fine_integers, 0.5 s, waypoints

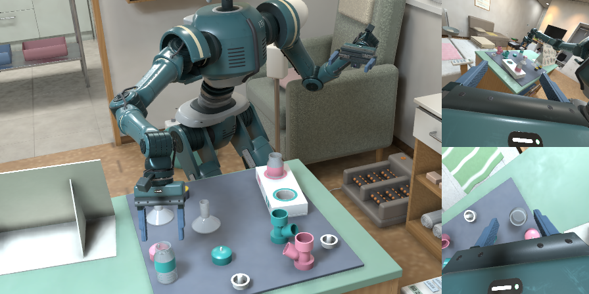R 505 -669 914, 27 -25 -93, -70 -71 -1, 74. L 369 212 1052, 30 -95 -7, -95 -31 9, 110. Base. Camera 1396 -1237 1673, -68 58 -46, 67 74 -6
50503,-66924,91440,27409,-11214,5294,7422,36861,21181,105199,15233,-10113,13312,11000,0,0,0

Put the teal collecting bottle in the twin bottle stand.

50476,-66949,90425,27395,-11184,5318,7422,36853,21194,105203,15229,-10115,13315,11000,-10,7,-1
